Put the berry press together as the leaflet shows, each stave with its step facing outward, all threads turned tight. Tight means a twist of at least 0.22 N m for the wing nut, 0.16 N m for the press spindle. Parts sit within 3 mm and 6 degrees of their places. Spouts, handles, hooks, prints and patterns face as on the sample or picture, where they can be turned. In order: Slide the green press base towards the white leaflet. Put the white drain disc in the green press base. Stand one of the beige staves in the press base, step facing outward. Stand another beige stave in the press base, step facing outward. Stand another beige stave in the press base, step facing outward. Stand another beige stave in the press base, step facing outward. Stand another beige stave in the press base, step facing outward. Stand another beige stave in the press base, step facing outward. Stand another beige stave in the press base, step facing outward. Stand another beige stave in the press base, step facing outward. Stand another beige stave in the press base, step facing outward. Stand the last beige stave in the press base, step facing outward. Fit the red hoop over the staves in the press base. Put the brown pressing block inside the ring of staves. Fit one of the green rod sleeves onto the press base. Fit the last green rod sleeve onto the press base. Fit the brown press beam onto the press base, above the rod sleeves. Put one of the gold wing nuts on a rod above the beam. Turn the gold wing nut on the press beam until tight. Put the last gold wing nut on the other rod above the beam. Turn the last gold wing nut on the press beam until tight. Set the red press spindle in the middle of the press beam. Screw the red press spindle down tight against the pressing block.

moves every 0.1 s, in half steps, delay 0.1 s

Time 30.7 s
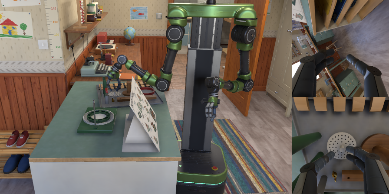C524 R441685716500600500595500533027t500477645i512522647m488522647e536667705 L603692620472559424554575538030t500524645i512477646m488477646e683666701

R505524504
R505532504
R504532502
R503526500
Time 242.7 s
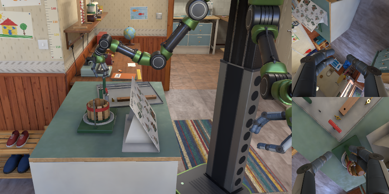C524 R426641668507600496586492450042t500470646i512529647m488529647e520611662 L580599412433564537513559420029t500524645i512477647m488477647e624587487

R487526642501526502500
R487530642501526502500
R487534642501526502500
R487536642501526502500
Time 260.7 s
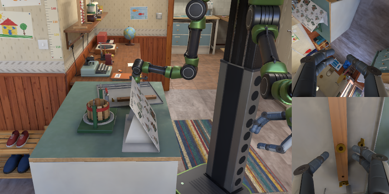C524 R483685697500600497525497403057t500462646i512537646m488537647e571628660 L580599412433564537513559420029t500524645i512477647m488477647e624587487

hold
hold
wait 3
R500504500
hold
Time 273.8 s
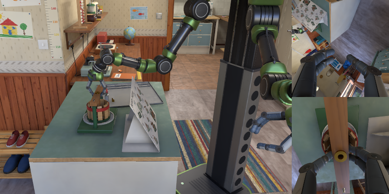C524 R429651612502600501600498501032t500476645i512525646m488524646e526613643 L580600412433564537513559420029t500524645i512477647m488477647e624587487

hold
hold
R500492500
R500488500
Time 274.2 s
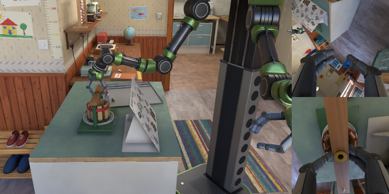C524 R429651612502600501600498501032t500476645i512525646m488524646e526613642 L580599412433564537513559420029t500524645i512477647m488477647e624587487

R501480502
R501478502
R501474502
R501474502
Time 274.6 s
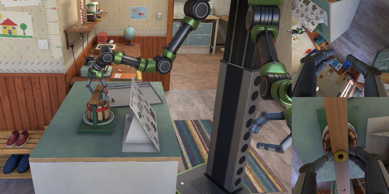C524 R429648612502600501600498501032t500476645i512525646m488524646e525613642 L580599413433564537513559420029t500524645i512477647m488477647e624587487

R500472500
R500472500
R500474500
R500478500
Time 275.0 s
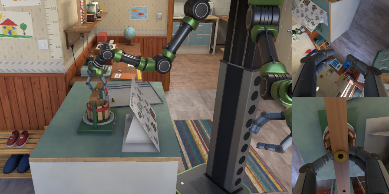C524 R429644612502600501600498501032t500476645i512525646m488524646e524612642 L580599413433564537513559420029t500524645i512477647m488477647e624587487

R501484502
hold
hold
hold
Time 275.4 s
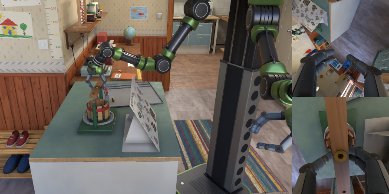C524 R429642612502600501600498501032t500476645i512525646m488524646e524612642 L580599413433564537513559420029t500524645i512477647m488477647e624587487

hold
R502496499503502500500
R502496499508502501500
R502498499513502500500
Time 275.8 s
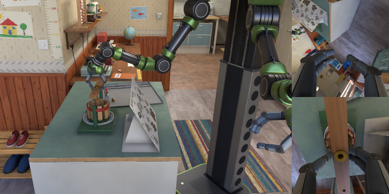C524 R429642612502600502600498501032t500476645i512525646m488524646e524612641 L580599412433564537513559420029t500524645i512477647m488477647e624587487

R503500498516500501500
R503504500513500500500
R501508502508500501500 L502498506
R501512504
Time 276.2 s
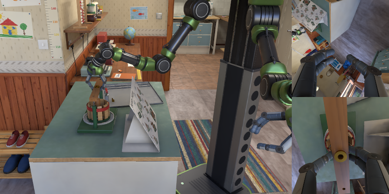C524 R429642611502600509600498501032t500476645i512525646m488524646e524611639 L580600412433564537513559420029t500524645i512477647m488477647e624587487

R501514504
R501516504
R502516503
R502500503 L502500506
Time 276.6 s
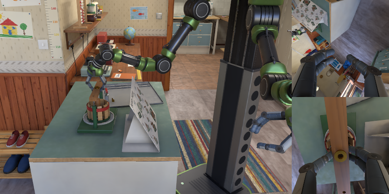C524 R429643612501599510600499500031t500476645i512525646m488524646e524611639 L580599413433564537513559420029t500524645i512477647m488477647e624587488

hold
hold
R501500504 L499498506
hold
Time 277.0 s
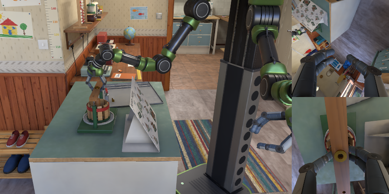C524 R429643611501599510600498500031t500476645i512525646m488524646e524611639 L580600413433564537513559420029t500524645i512477647m488477647e624588488

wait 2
R501500504
R502498506
hold
R503498508502500499500
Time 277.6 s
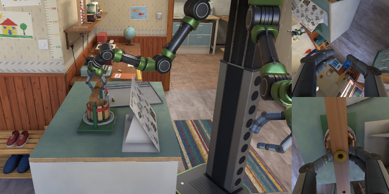C524 R429643612502599510600498500031t500476645i512525646m488524646e524611640 L580600413433564537513559420029t500524645i512477647m488477647e624588488

R502502506
R501506504
R501510504
R502512503
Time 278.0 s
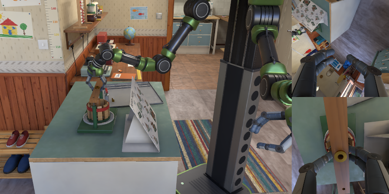C524 R429643612502599511600498500032t500476645i512525646m488524646e524611640 L580600413433564537513559420029t500524645i512477647m488477647e624588488

R502514503
R502514503
R501514504
R501514504i500477490
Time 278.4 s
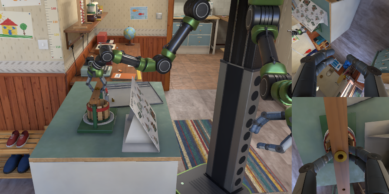C524 R429645612502599511600498500032t500476645i512525646m488524646e524611640 L580600413433564537513559420029t500524645i512477647m488477647e624588488

R501516504
R502498503 L500500507
hold
hold
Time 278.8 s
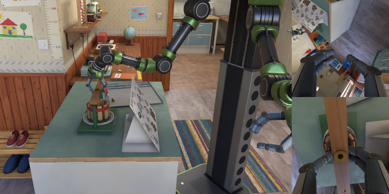C524 R429647612502599511600498500031t500476645i512524645m488524646e525612640 L580600413433564537513559420029t500524645i512477647m488477647e624588488

hold
hold
hold
hold
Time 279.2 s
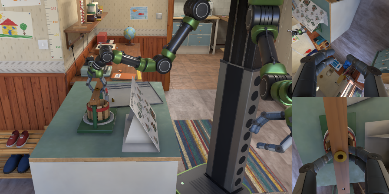C524 R429646612502599511600498500031t500475645i512524645m488524646e525612640 L580600413433564537513559420029t500524645i512477647m488477647e624588488

R500500503 L501498504
R500498503497498500500
hold
hold
R501502502
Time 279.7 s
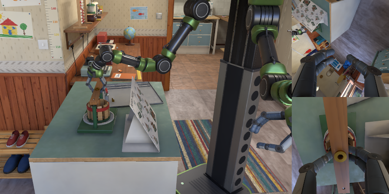C524 R429645612502599510600498501031t500475645i512524645m488524646e524612640 L580600413433564537513559420029t500524645i512477647m488477647e624588488

R501506502
R501510502
R502512503
R502514503
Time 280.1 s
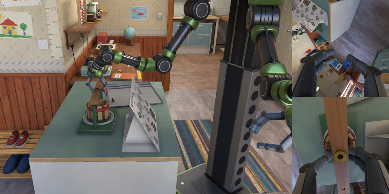C524 R429646612502599510600498501031t500475645i512524645m488524646e525612640 L580600413433564537513559420029t500524645i512477647m488477647e624588488

R502516503
R502516503
R501516502
R502500503
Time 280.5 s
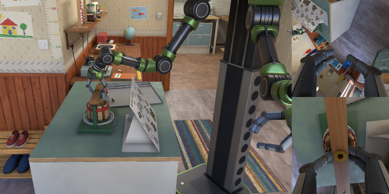C524 R429648612502600510600498501031t500475645i512524645m488524646e525612640 L580600413433564537513559420029t500524645i512477647m488477647e624588488

L500500507
L499500506
hold
hold
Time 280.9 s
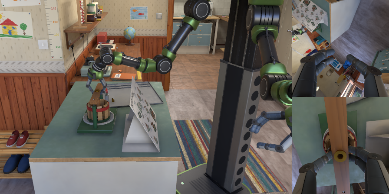C524 R429648612502600510600498501031t500475645i512524645m488524646e525612640 L580600413433564537513559420029t500524645i512477647m488477647e624588488

R502500503
hold
R500502503
R497504502
R497504502501502502500
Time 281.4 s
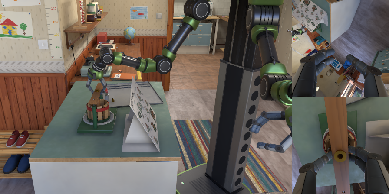C524 R429648612502600510600498501031t500475645i512524645m488524646e525612640 L580600413433564537513559420029t500524645i512477647m488477647e624588488

R499504498
R503504498
R507504500
R507504502
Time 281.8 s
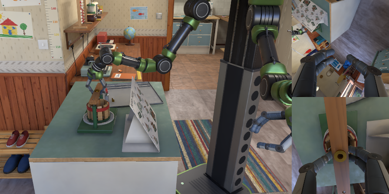C524 R429648612501599510600499500031t500475645i512524645m488524646e525612640 L580600413433564537513559420029t500524645i512477647m488477647e624588488

R506504505
R505504506
R503504508
R499504506
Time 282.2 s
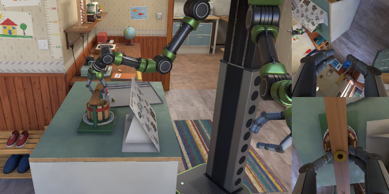C524 R429648612501600510600499500031t500475645i512524645m488524646e525612640 L580600413433564537513559420029t500524645i512477647m488477647e624588488

R498504504
hold
R501506502
hold
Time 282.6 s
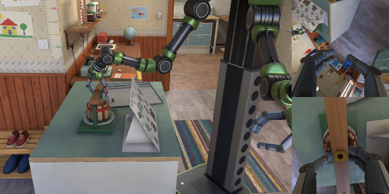C524 R429648612501600510600499500031t500475645i512524645m488524646e525612640 L580600413433564537513559420029t500524645i512477647m488477647e624588488

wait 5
R501504502i500478492m500478493
R501502502
R500502503
R501500504
hold
R502502503
hold
R502504503
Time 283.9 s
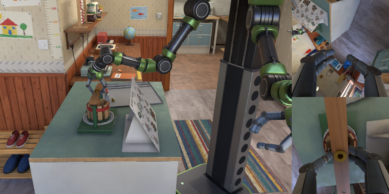C524 R429648612501600510600499500032t500475645i512524645m488524646e525612640 L580600413433564537513559420029t500524645i512477647m488477647e624588488

R502506503
R501506504
hold
R504502505
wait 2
R502498503
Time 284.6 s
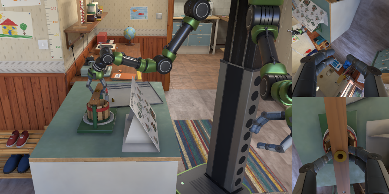C524 R429648612501600510600499500031t500475645i512524645m488524646e525612640 L580600413433564537513559420029t500524645i512477647m488477647e624588488

R503498500
hold
R501498502
R501498502
R501500502
R501502502
R501506502
R501508504
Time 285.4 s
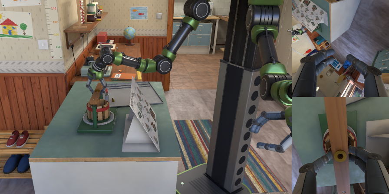C524 R429648612501599510600499500032t500475645i512524645m488524646e525612640 L580600413433564537513559420029t500524645i512477647m488477647e624588488

hold
R501510502
hold
R501508502
